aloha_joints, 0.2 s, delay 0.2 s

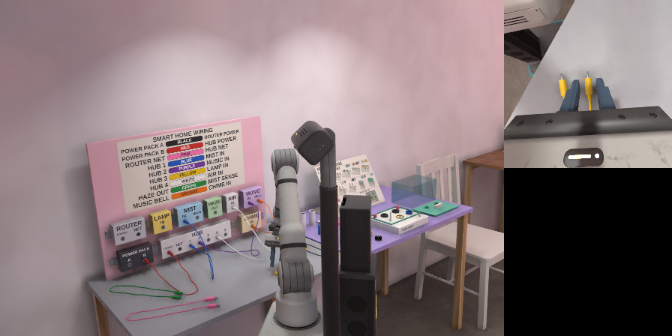R joints 73 25 119 12 64 -165, 203 -322 804, 5 49 -87, 100 -10 0, 26. Torso joints 361. Base. Camera -231 1455 1691, 27 -93 -25, -96 -26 -6
[1.273, 0.443, 2.077, 0.214, 1.118, -2.886, 0.23, 0.361, 0.000, 0.000, 0.000]

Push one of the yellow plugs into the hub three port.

[1.274, 0.492, 2.084, 0.220, 1.062, -2.901, 0.23, 0.361, 0.000, 0.000, 0.000]
